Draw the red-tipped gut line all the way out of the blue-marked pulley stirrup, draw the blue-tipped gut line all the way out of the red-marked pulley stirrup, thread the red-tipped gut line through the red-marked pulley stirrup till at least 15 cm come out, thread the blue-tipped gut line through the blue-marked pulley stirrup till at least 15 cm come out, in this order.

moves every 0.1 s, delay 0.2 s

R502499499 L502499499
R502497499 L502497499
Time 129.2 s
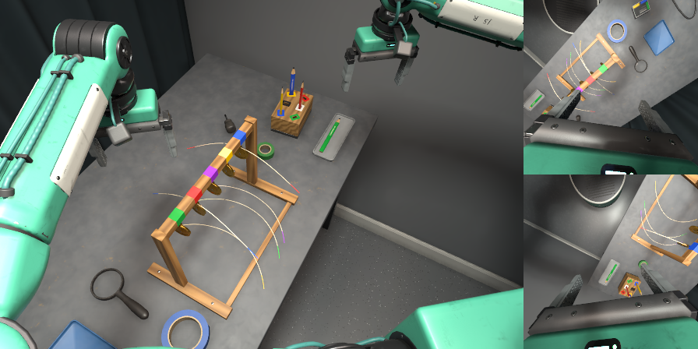C554 R562636406500600499402500482110e648593371 L449629352500600500402500482110e444585259

R501493499e497495501 L501493499e500493503
R501487498e497489501 L501487498e500487502
R501482498e498483501 L501481498e500481503
R502477498e497480500 L502476498e501478503
R502472499e496478499 L502472499e502475504
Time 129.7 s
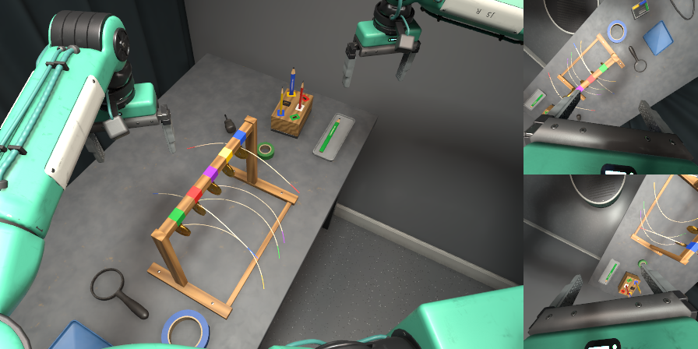C554 R562632406501600499402500482110e648591371 L449626352500600500402500482110e444583259

R502474499e496479500 L502473499e502476504
R501477499e497480500 L501476499e501478503
R501479499e497481501 L501479499e500479503
R501478499e497481501 L501479499e500478503
R502478499e498480501 L502478499e501477503
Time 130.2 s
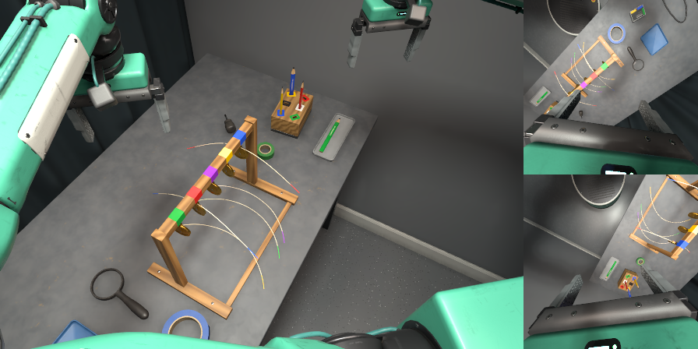C554 R562618406500600499402500482110e647576371 L449611352500600500402500482110e444568259

R502478499e498480500 L502477498e501478503
R502478498e497480500 L502477498e501479503
R501479498e497482501 L501479499e500480503
R501479499e497481501 L501478499e500478503
R501478499e497480501 L501477499e501477503
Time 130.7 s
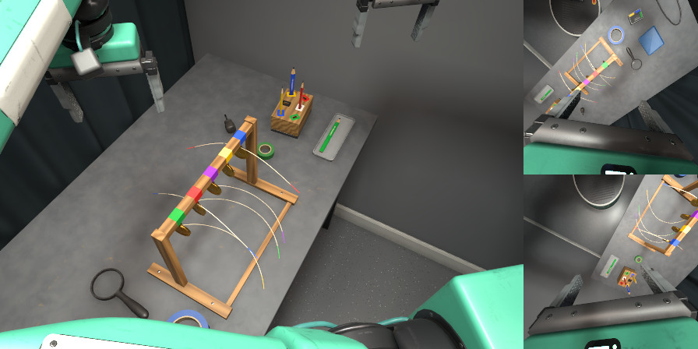C554 R562606406500600499402500482110e647565371 L449600352500600500402500482110e444557259

R502478499e498480500 L502478499e501478503
R502478498e498481500 L502478498e501479503
R502479499e497481501 L502478498e501479503
R502480499e497482501 L502480499e500479503
R502485499e498483502 L502485499e499481503
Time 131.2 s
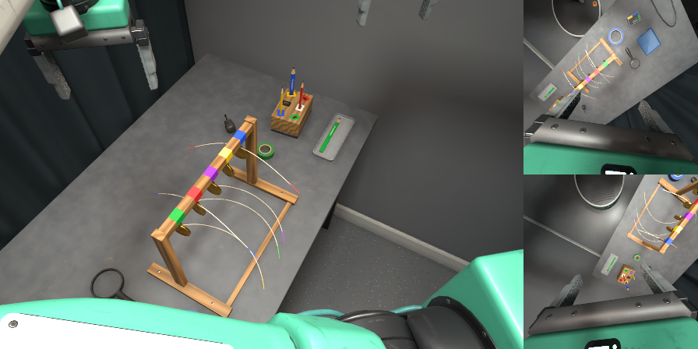C554 R562596406500600499402500482110e647556371 L449590352500600500402500482110e444548259

R501490499e498489502 L501490499e499487503
hold
R502499498
hold
R502498499
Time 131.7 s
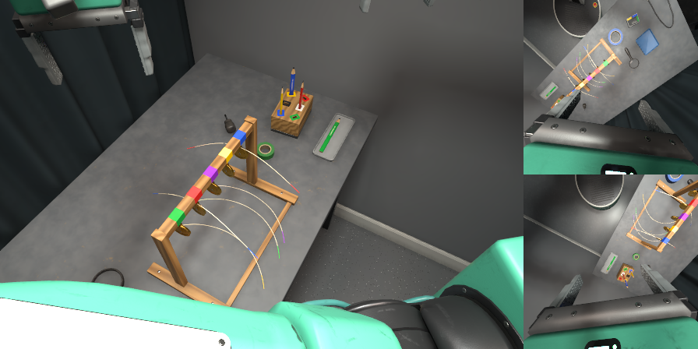C554 R562591406500600499402500482110e648548371 L449584352500600500402500482110e444540259

hold
R501500498499501500460 L500501498500500501460
R499507497497504501460 L494508498501501504460
R495516496494508502460 L487516498501503507460
R492524494491512503460 L480524497501504511460
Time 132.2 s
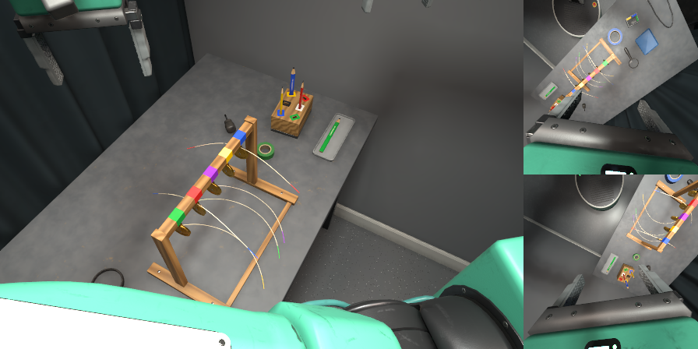C554 R561592406500600497401500485081e647549372 L448586352498600500402498483085e443541258

R489531493488515503468 L473533496502507515464
R487539492485519504500 L468542494502511520500
R484544491483523505500 L467547491502515523500
R482546490482525505500e496537510 L471549490501520525500
R481547490481525506500e497538509 L478549489500523526500
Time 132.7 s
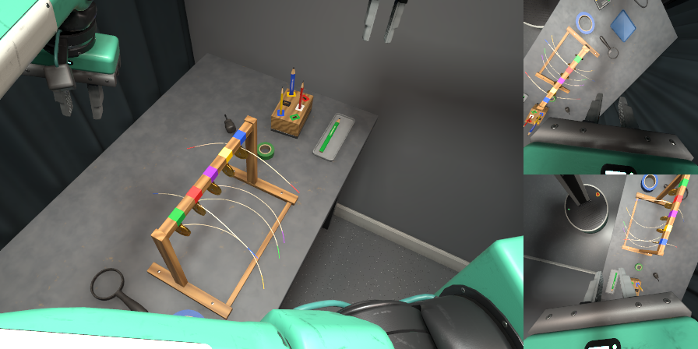C554 R555608403492597478401495513030e645559376 L434603350472596504404473496030e440548255

R481547491481525506500 L489546490500526525500e491530483
R481546493481525506500 L499542492500528523500e496518483
R480544493481525506500 L509538493500529522500e501501488
R480543494481526506500 L519535493500530521500
R479541495481526506500 L528532494500530520500
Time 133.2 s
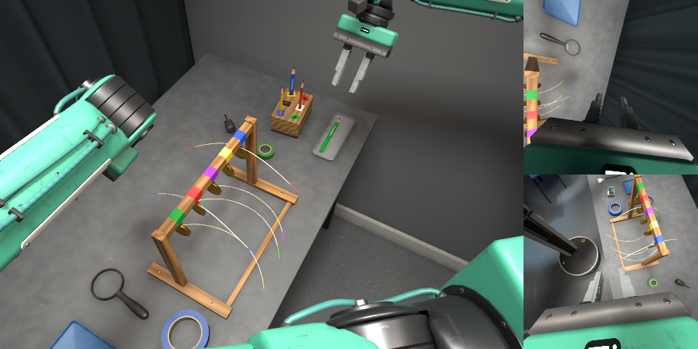C554 R544634399467583454418500558030e645580380 L426629345440576526433435535030e435563244

R478540496481525506500 L535531495500531519500
R477538497481525506500 L541530495501531518500
R477537498481526506500 L547528495502531517500
R477535499481526506500 L555527495504531517500
R477533500481526506500 L559527495505531517500
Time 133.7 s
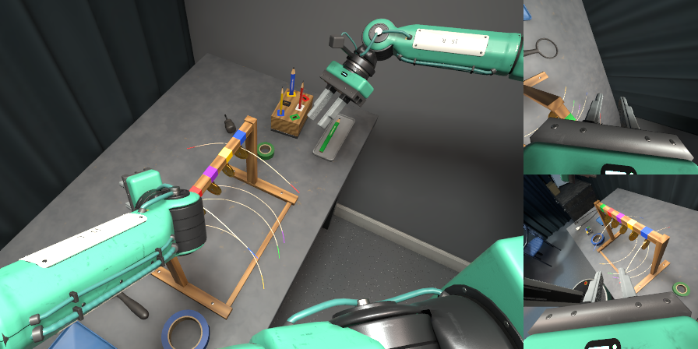C554 R531656397437560451453521586030e647604380 L444647343442554561488421559030e435563244

R477530501481526506500 L559529496506530517500
R477528502482525505500 L555532499506527516500
R477526502484522505500 L545538503506522513500
R477523502488518504500 L532542507505517511500
R478521503492512503500e479521489 L516539510504510507500
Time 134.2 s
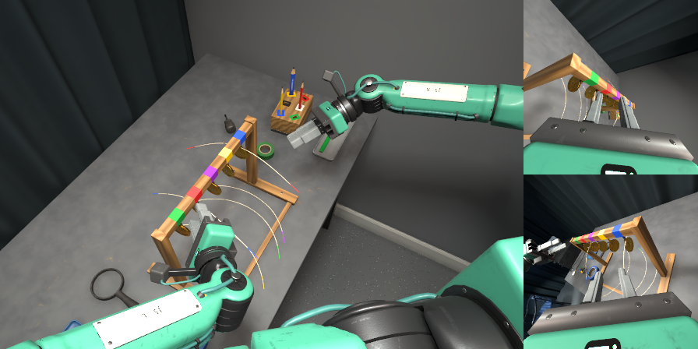C554 R518674397414539468491551586030e647626375 L473664342469534589541421545030e431588246

R480517503495507502500 L505532511502505504500
R485512501498504501500 L499522509
R491506500499503501500 L498513505
R497502500 L500506502
hold
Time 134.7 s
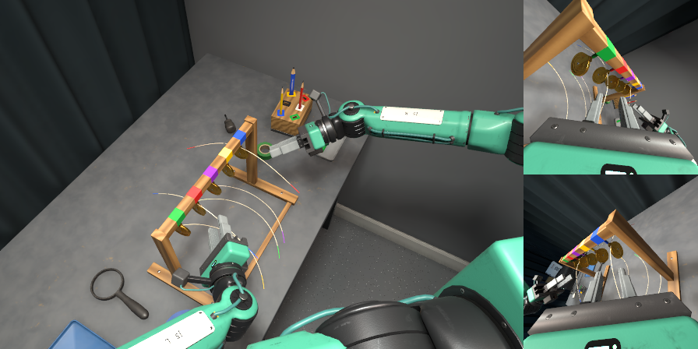C554 R507684398408533479503561579030e638636369 L478682347479528594554423535030e434614242

R501499499 L500499500
hold
hold
hold
hold
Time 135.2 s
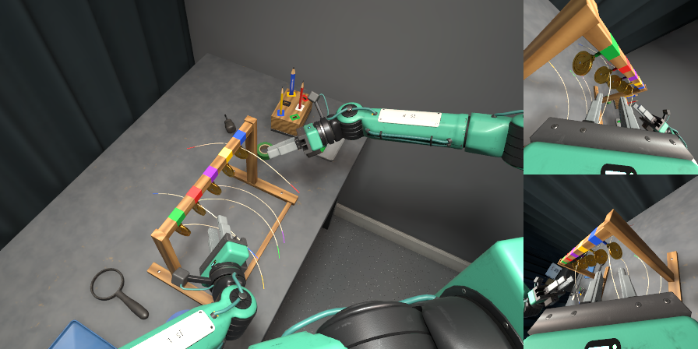C554 R507685398408532480504561579030e637637369 L478683347479528594554423535030e434616242

L502498499501501500500
R502497498 L502498498
R503497498 L502498498500500500500
hold
hold
hold
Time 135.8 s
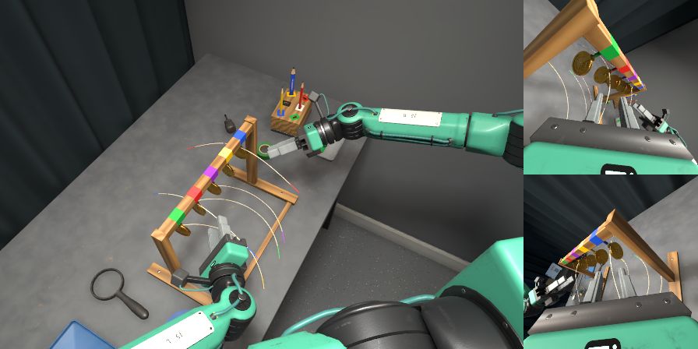C554 R507684398408532480504561579030e637637369 L478683347480528594554423535030e434616242

R494501498 L499501505
R488503496 L497503512
R483505495 L496505516499500500500
R482506496 L496506517
R485504496 L497505514
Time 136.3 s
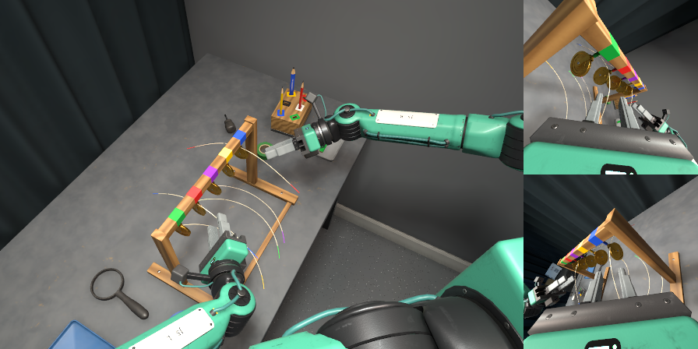C554 R505685398408532480504561579030e634638368 L478684350479528594554423535030e435618243

R490502497 L498503510
R496501498
hold
L502499499
R502498499499500500470 L501499499500500500470
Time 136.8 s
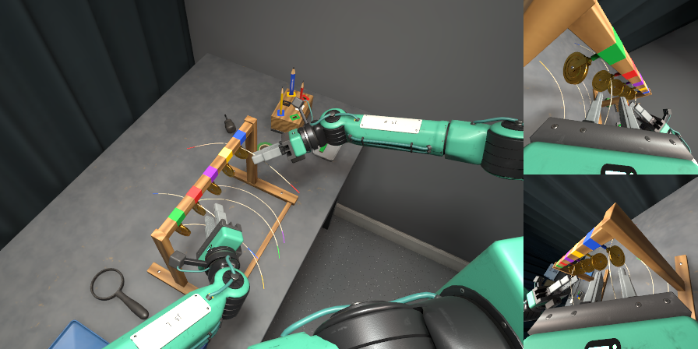C554 R497688396408532479504561579030e626639365 L475686356479529594554423535030e436623244

hold
hold
hold
hold
R503499499501501501500
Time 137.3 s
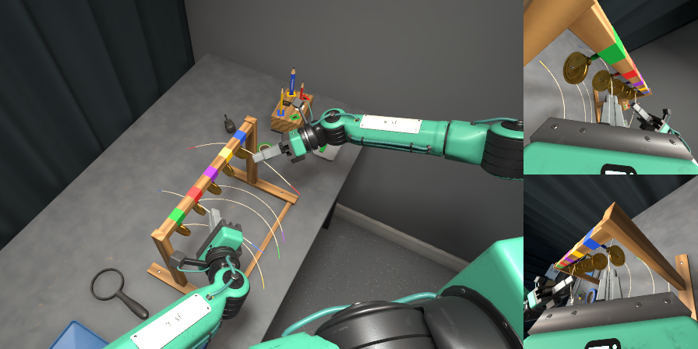C554 R497688396408532479504562579000e626639365 L475686356479529594554423535000e436622244

R505500498
R507501496501500503500
R508500495502500504500
R511502495503500505500
R514503493504500507500
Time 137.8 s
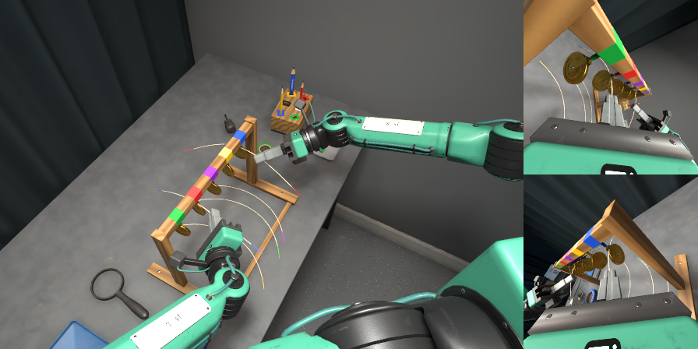C554 R498688396407530480503561579000e628641365 L475686356479529594554423535000e436622244

R518504491504500508500
R521504490504500509500
R524504489505500511500
R526505488506499512500
R529503487506499513500
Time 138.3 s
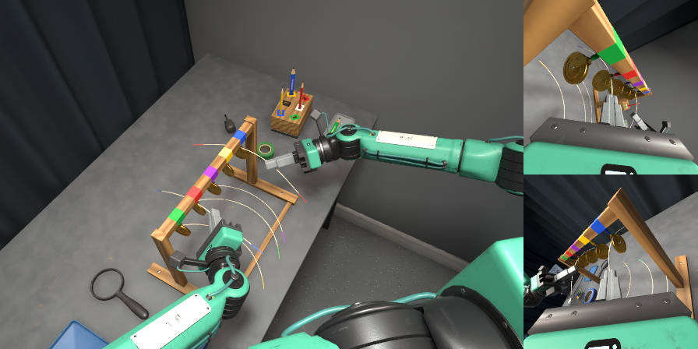C554 R507691392403518482495555584000e641654359 L475686356479529594554423535000e436622244

R531501486506500513500
R533500484506500513500
R534499484505499512500
R533497485504499511500e523514483
R531495486504499509500
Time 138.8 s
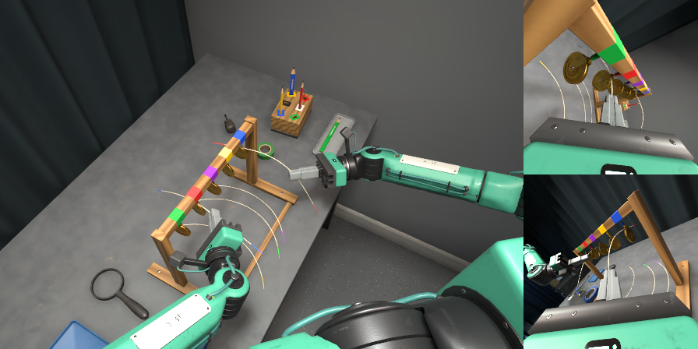C554 R522692386401499483484544588000e652665349 L475686356479529594554423535000e436622244

R529495487504499508500
R527495488503499507500
R524495489502500505500
R520495490502500503500
R516495492501500503500
